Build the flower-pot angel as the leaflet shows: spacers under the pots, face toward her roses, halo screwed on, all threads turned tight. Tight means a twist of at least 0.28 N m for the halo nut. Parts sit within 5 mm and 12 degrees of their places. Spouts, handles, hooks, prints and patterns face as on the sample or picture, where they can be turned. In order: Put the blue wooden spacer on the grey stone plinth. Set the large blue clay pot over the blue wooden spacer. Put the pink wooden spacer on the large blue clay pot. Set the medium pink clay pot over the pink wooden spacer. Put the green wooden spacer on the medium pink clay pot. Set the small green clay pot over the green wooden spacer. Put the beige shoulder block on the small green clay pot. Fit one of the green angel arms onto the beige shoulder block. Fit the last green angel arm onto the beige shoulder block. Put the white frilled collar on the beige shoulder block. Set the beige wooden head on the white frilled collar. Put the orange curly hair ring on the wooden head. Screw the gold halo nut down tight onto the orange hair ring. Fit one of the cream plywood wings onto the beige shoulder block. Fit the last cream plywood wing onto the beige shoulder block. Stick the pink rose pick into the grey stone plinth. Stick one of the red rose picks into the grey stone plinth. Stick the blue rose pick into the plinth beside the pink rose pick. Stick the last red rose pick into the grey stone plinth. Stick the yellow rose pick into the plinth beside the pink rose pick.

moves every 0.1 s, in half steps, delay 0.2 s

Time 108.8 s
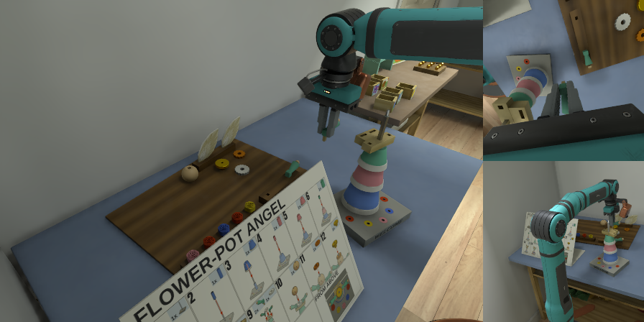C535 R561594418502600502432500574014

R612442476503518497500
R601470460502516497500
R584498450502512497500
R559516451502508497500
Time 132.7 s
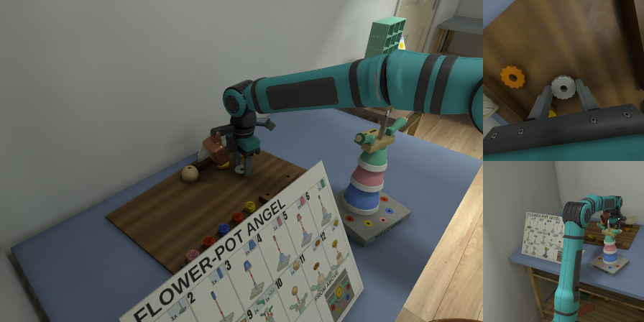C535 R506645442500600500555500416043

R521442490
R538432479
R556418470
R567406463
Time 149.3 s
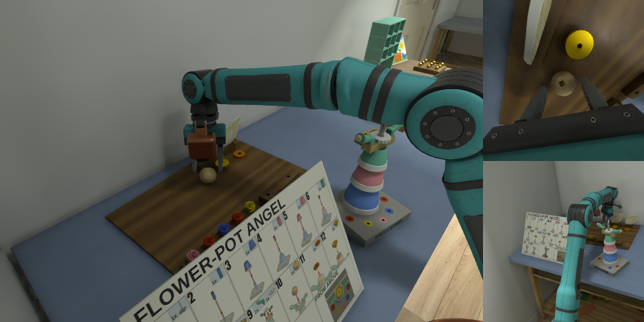C535 R481639429503597475600498503062

hold
hold
hold
R502496500500500500494
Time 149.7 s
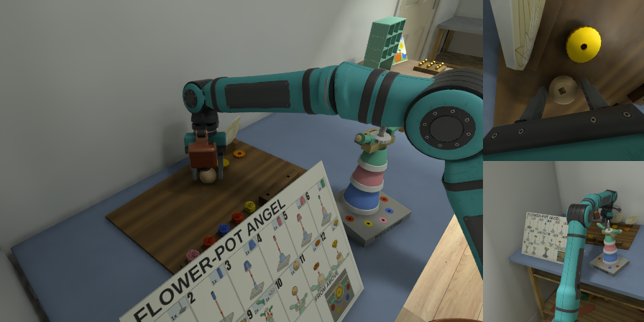C535 R481642428503597475600498503062

hold
R502498500500500500494
hold
R502498500500500500494
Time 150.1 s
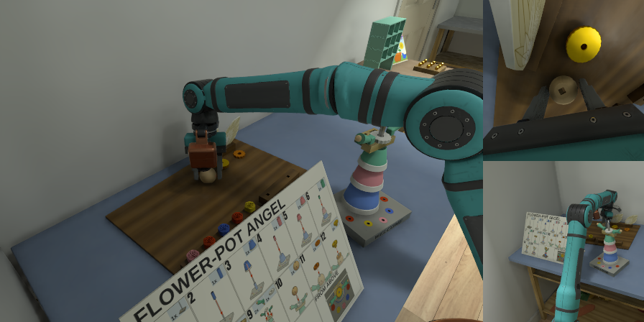C535 R481642428503597475600498503050

hold
R502496500500500500494
hold
R502496498500500500494
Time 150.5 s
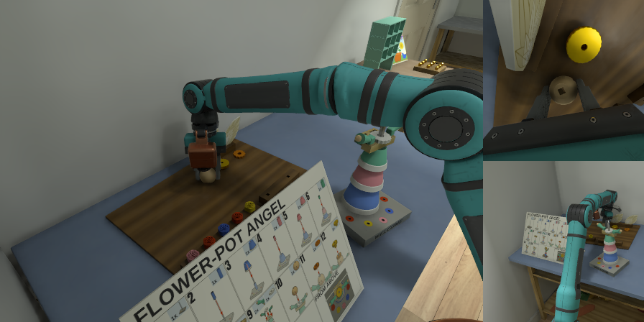C535 R481642428503597475600498503046

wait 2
R504480500
R510462500502502500500
R526442495506510500500
R548434489510518500500
R570422485516526498500
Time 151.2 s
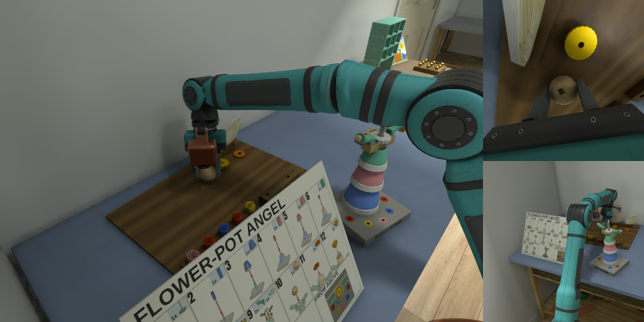C535 R483636428502597476600497500046

R586414482520532498500
R593408480522536497500
R598406479522538497500
R598406479522538496500
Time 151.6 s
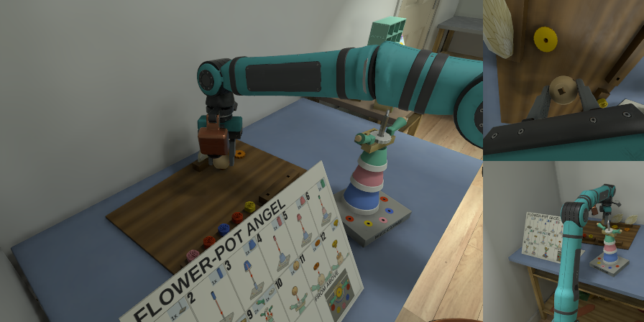C535 R498621425500599488598497480046

R600406479521538493500
R600406478521538492500
R601408478520536491500
R602408478519536489500
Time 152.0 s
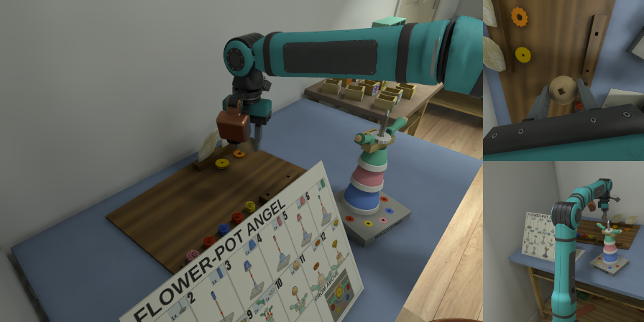C535 R513607422502600499592498460046

R603408477519536488500
R603408475518538487500
R607410473517538486500
R610414474518538487500
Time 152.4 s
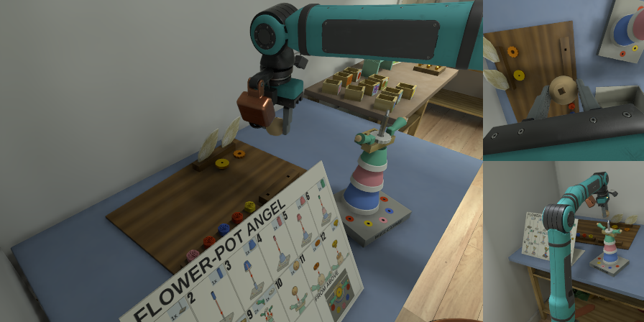C535 R530592418509599509580498441046

R615420472518538485500
R618426471518540484500
R621434469517540483500
R624440468514540483500
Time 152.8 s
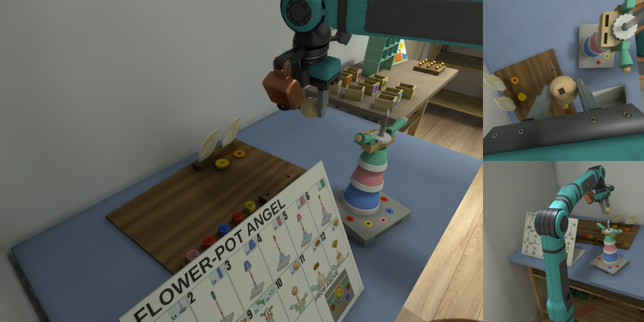C535 R550578413520597516564500423046

R627446467513538482500
R622454467512536482500
R609464470510532483500
R586474476507524486500
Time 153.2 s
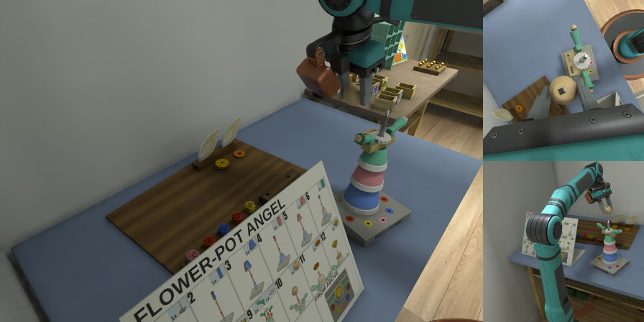C535 R572568407534592518545501411046

R563482482505518489500
R536490491
hold
R505498498
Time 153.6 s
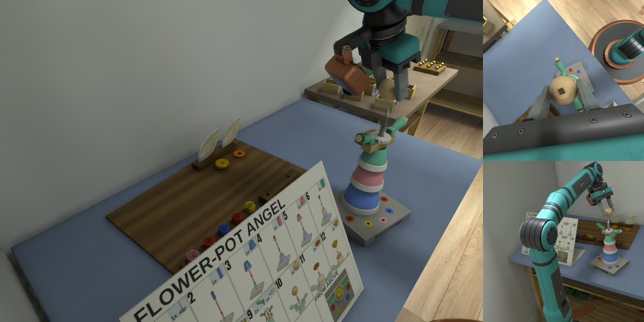C535 R584565404542589517533502406046

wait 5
R501498498
hold
hold
R501514498502500501500
R499530497
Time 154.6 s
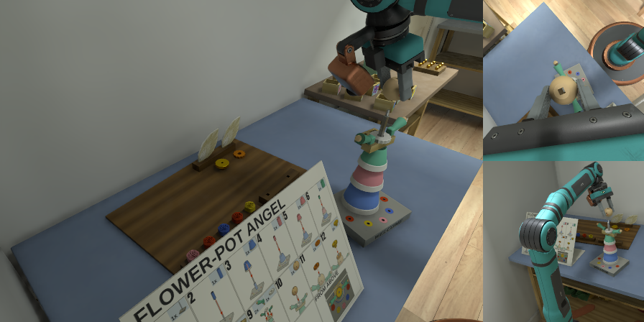C535 R584565404543589517533502406046

R501536498
R501530498
R503522499
R501516498
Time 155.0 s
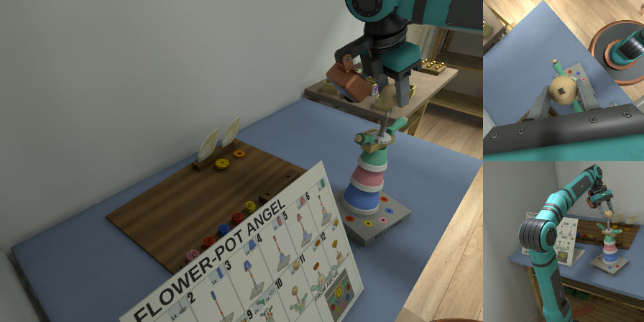C535 R584569404543589517533503406046

R501512498
R501512498
R503514499
R503514499
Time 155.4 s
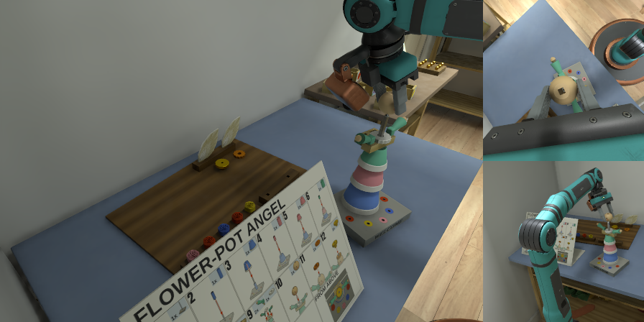C535 R584573404542589517533503406046

R503514499
R501516498
R501530498
R501542498
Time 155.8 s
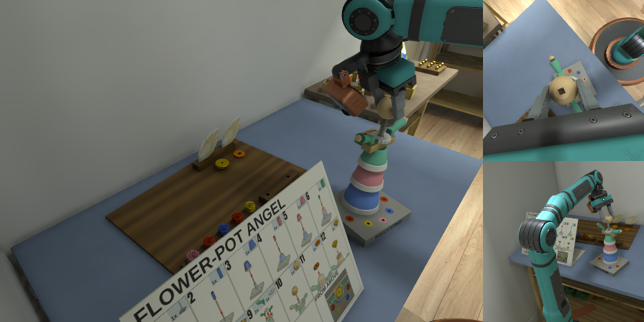C535 R584576404542589517533503406046

R503546499
R503540499
R503532499
R501522498
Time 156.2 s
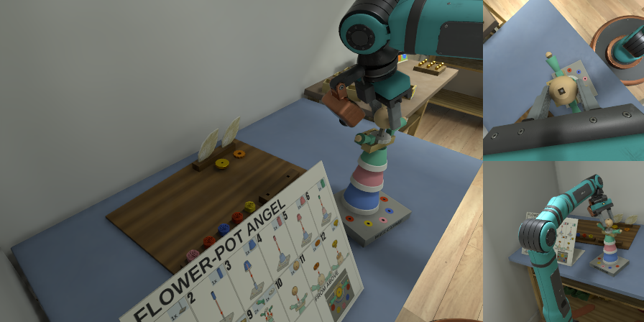C535 R584583404543589517533503406046

R501512498
hold
hold
R503500499499500502512
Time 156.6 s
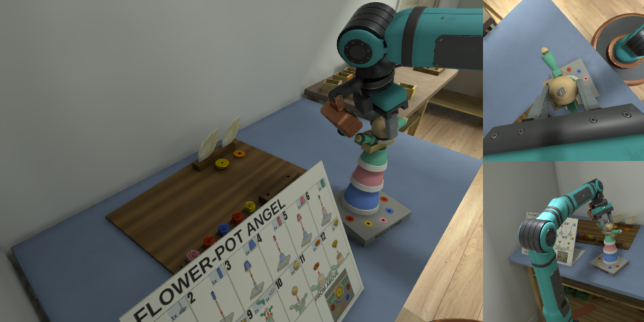C535 R584587404543589517533503406046

hold
hold
hold
R500494500
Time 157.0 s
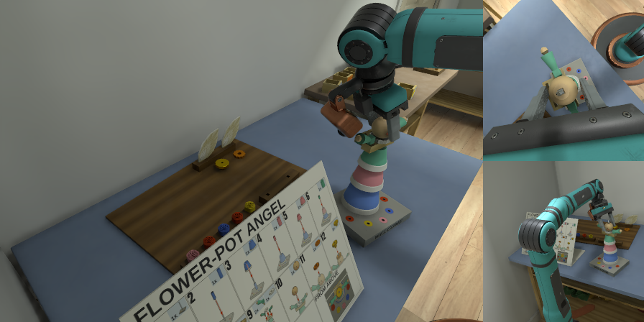C535 R584587404542589517533503406058

R500478500
R501458498
R501434498
R501420498
R496414505500498500500
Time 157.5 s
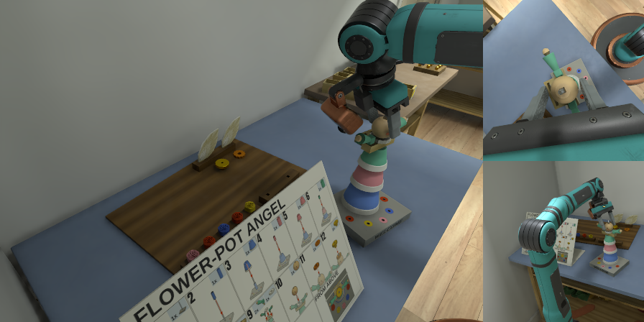C535 R584581404542589517533503406058

R485422512499494502494
R459456532497484503500
R430498553495472507500
R412540566490462509500
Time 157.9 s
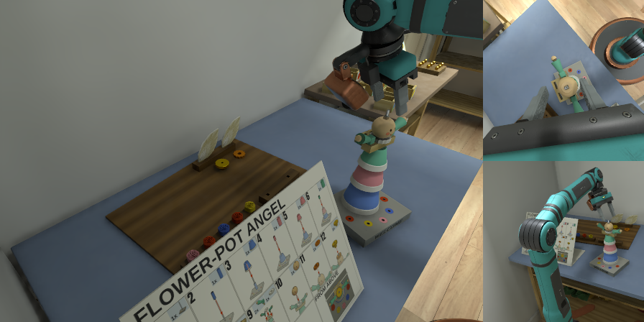C535 R581568406540590518536503407052

R407564570489460510500
R411576567488458510500
R411582566488458509500
R413586564488458511500
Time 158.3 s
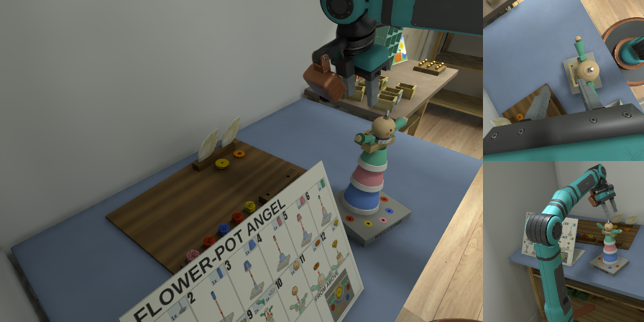C535 R565577418531593520557499418052

R414588564487458510500
R416588564488458511500
R415588561487458510500
R415588560488460510500
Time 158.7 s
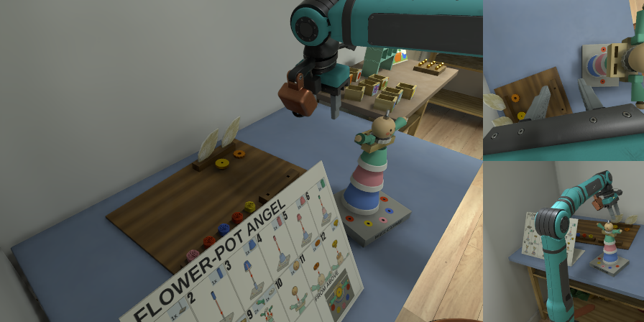C535 R550593429521596519576497435052

R416586561487460510500
R415586561487460509500
R416586562486458508500
R415586562487458509500
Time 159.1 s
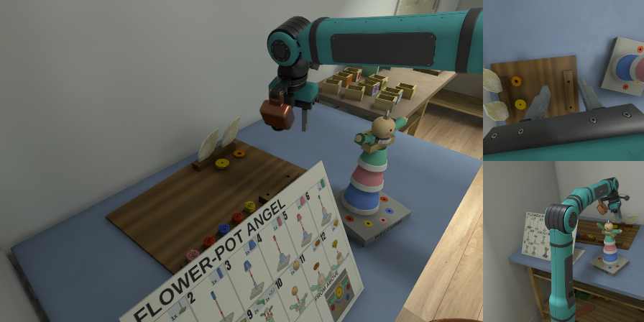C535 R536607439512598516588497453052

R415586561487458510500
R415584561488460508500
R415582560487460506500
R421576555487462505500
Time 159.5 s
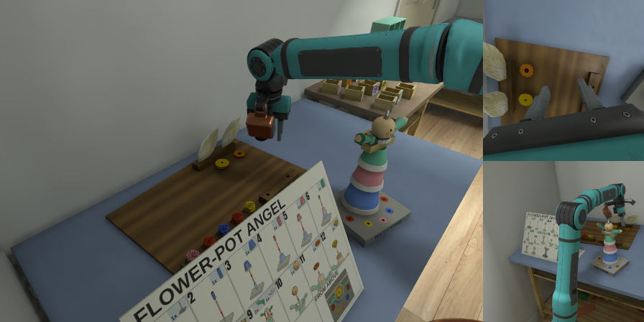C535 R519624451504600508598498480052

R428568551488466504500
R445552541490474503500
R461536529494480502500
R480518516
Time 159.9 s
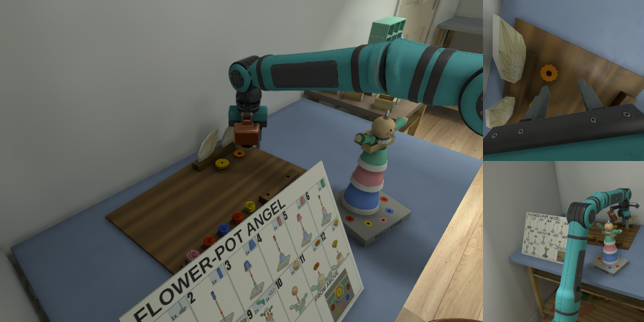C535 R507636460501600502600499499052

hold
hold
hold
hold
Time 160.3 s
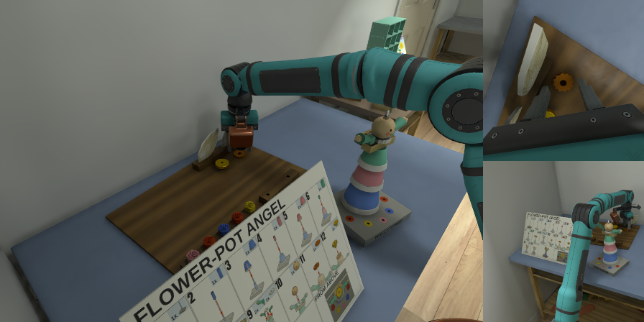C535 R503639463500600500600500506052

R500510500
R500520500
R500528500
R502524500
R502514500
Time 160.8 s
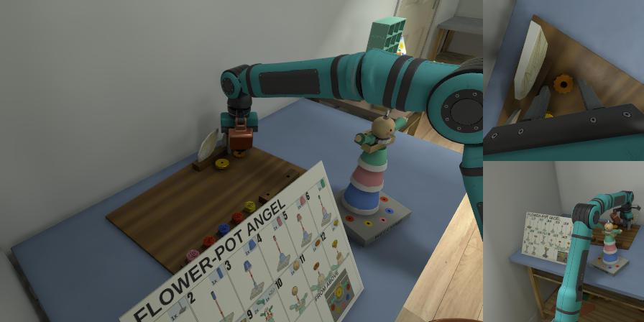C535 R503643463500600500600500506052

hold
hold
R502496498500500500494
hold
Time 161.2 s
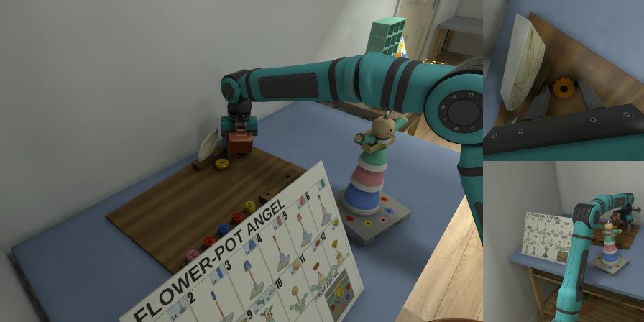C535 R503645463500600500600500506052

R502498498500500500494
R500498498500500500494
R500498500500500500494
R500496500500500500494
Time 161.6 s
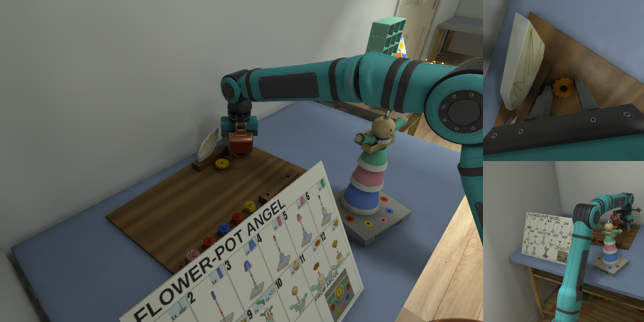C535 R503645463500600500600500506040

R502496500500500500494
hold
R502498498500500500494
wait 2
R502480498
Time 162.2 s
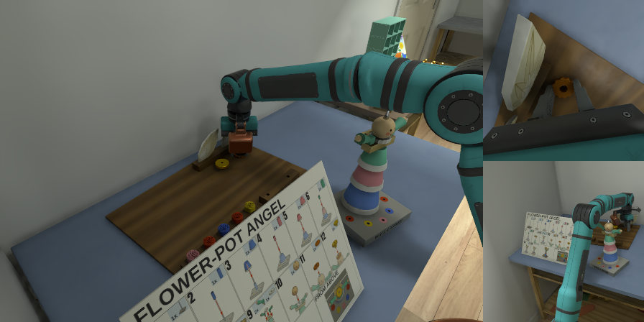C535 R503645463500600500600500506035

R506462496
R519444485
R536436474
R554424459
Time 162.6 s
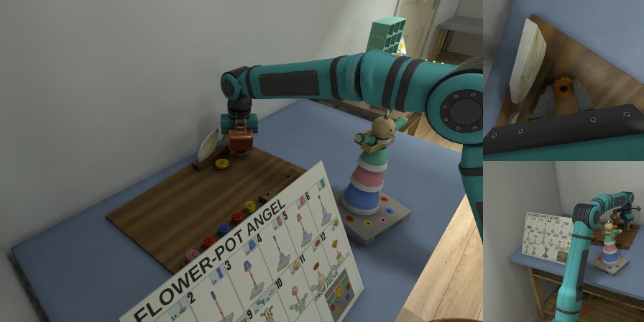C535 R504640462500600500600500506035

R567414450
R573406444
R577406442
R577408442
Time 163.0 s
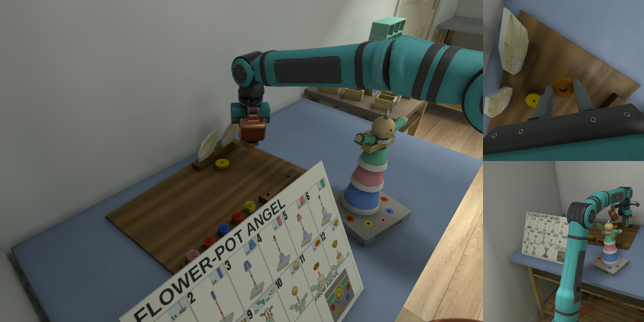C535 R516624453500600500600500506035

R580410440
R580412438
R582412439
R584414437
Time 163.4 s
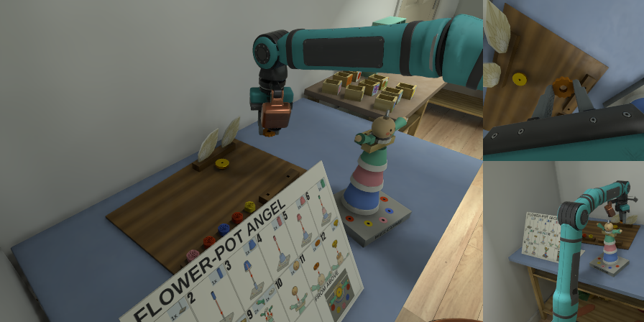C535 R530609443500600500600500506035

R584416437
R586420435
R586420435
R588424435
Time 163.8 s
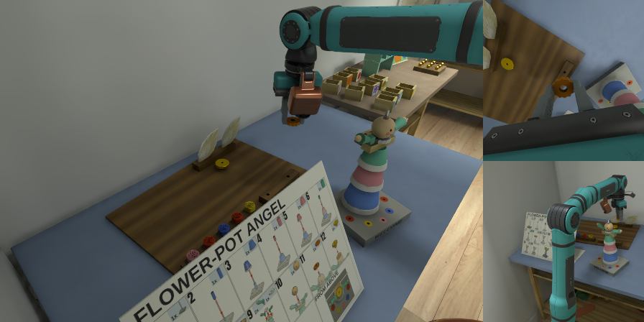C535 R543596433500600500600500506035

R590424433
R590428433
R592430431
R592432431
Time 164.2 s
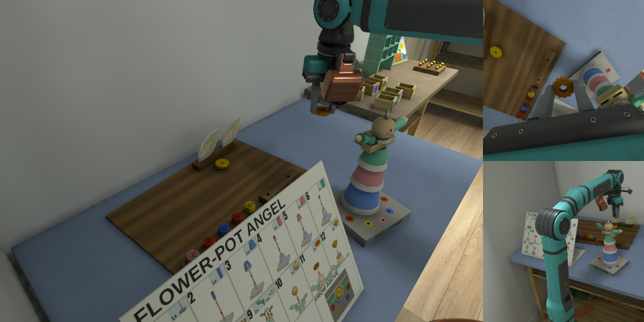C535 R560582420500600500600500506035

R592436429
R586440435
R578448440
R561460455
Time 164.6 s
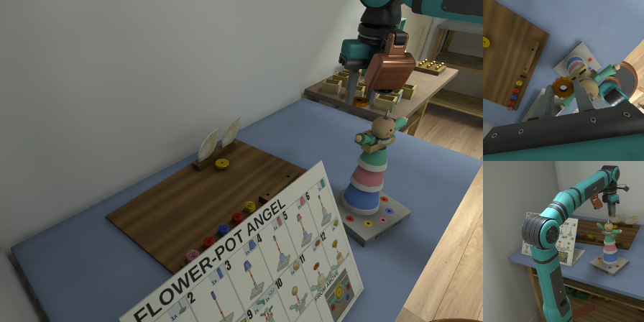C535 R574572410500600500600500506035

R544472467
R525484481
hold
hold
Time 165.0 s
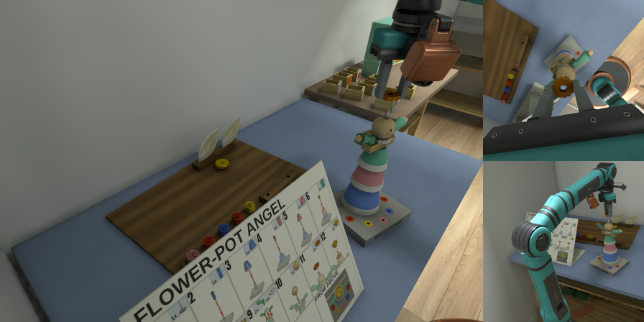C535 R583567403500600500600500506035

hold
R500514498498500500500
R500528496
R500538498
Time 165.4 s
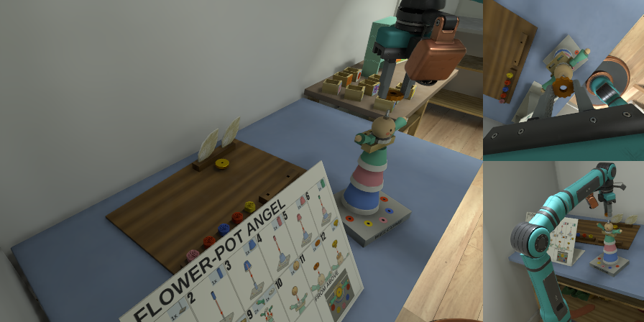C535 R583567403500600499600500506035

R502534498
R502524498
R502518498
R500514498
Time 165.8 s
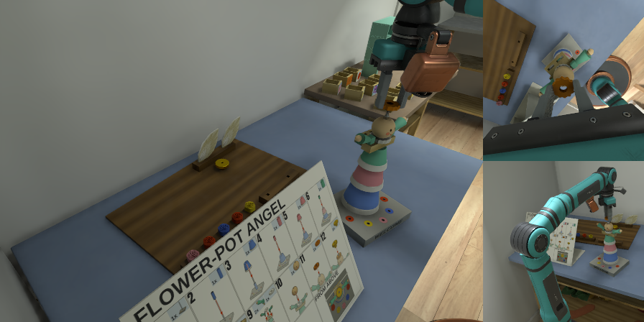C535 R583574403500600499600500506035

R500514498
R502514498
R502514498
R502514498
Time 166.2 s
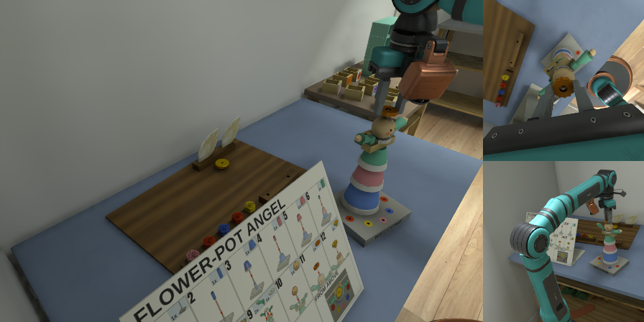C535 R583576403500600499600500506035

R500514498
hold
hold
R502500498
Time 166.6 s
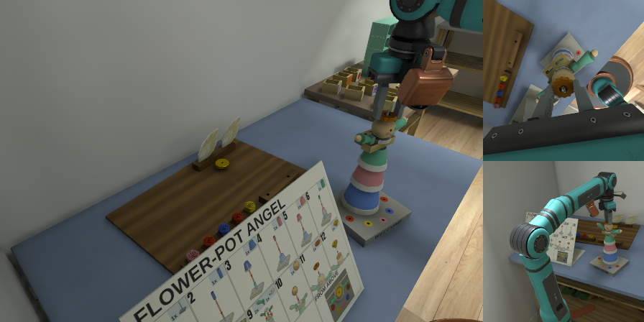C535 R583579403500600499600500506035

hold
hold
R502500498500500500511
hold
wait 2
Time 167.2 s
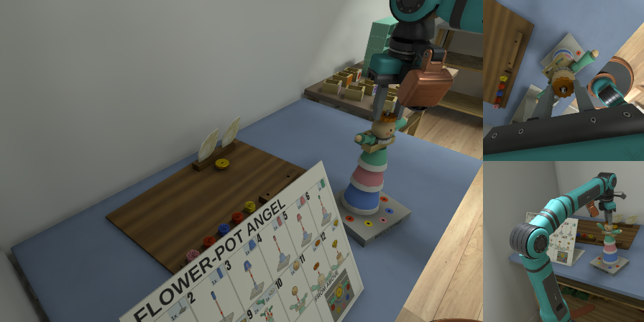C535 R583579403500600499600500506046

R500488498
R500470500
R500448500
R498430502
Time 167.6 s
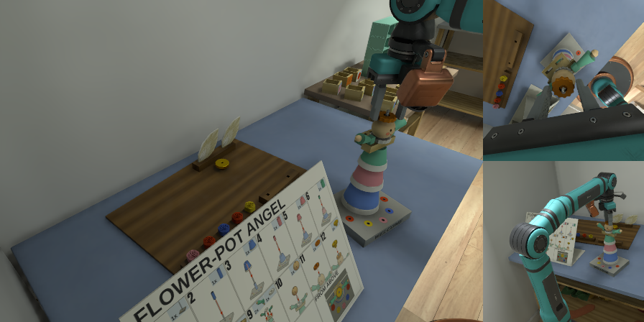C535 R583576403500600499600500506046

R482436507500498500510
R453458521500496500500
R426498534
R409534540500496500500
